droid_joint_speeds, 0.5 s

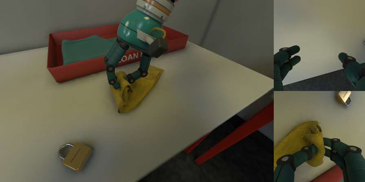R joints 96 74 -115 129 72 -27 10, 356 -157 869, 15 43 -89, 32 83 45, 3, tips 0 -9 143, 12 11 145, -12 10 145. L joints 60 64 -38 118 82 -97 119, 425 219 987, 15 -10 -98, -52 -85 1, 78, tips 0 48 146, 12 -47 147, -12 -47 147. Torso joints 486. Base. Head -40 45. Camera 170 -52 1046, 54 -46 -71, -64 -77 0

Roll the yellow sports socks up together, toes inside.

[-0.48, 0.31, 0.20, -0.18, 1.35, 0.32, -2.00, 1.00, 0.000, 0.000, 0.000, 0.000, 0.000, 0.000, 0.000, 0.000, 0.000, 0.00, 0.00, 0.00, 0.00, 0.00, 0.00, 0.00, 0.38, 0.000, 0.000, 0.000, 0.000, 0.000, 0.000, 0.000, 0.000, 0.000, 0.001, 0.000, 0.000, 0.000, 0.00, 0.00]
